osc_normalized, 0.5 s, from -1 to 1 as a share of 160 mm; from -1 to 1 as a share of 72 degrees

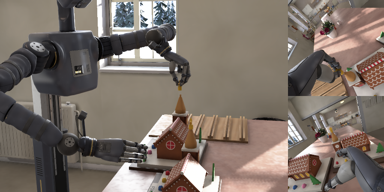R 533 -236 1024, 13 89 -44, 98 -4 20, 96, tips 15 -12 123, 21 106 124, 4 106 125, -13 107 122, -28 104 102. L 535 148 1197, 6 2 -100, -97 -25 -6, 1, tips 16 -37 124, 25 -52 126, 7 -55 125, -10 -42 56, -22 -41 51. Base. Camera 1211 -1238 1480, -51 83 -22, 85 52 -2

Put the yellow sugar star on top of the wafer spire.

[0.000, 0.000, 0.000, 0.000, 0.000, 0.000, -1.00, 0.000, 0.000, 0.000, 0.000, 0.000, 0.000, 0.000, 0.000, 0.000, 0.000, 0.000, 0.000, 0.000, 0.000, 0.000, 0.007, -0.005, -0.044, 0.001, -0.004, 0.007, 1.00, 0.000, 0.000, 0.000, 0.000, 0.000, 0.000, 0.000, 0.000, 0.000, 0.000, 0.000, 0.000, 0.000, 0.000, 0.000, 0.000, 0.000, 0.000]
